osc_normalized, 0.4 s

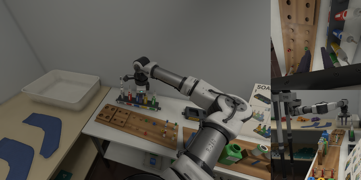R 731 78 949, 1 0 -100, 98 18 1, 28. Base. Camera 253 16 1427, 75 15 -65, 19 -98 0

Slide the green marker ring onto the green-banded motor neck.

[-0.238, -0.229, -0.431, 0.003, -0.003, -0.202, 0.49, 0.000, 0.000, 0.000]
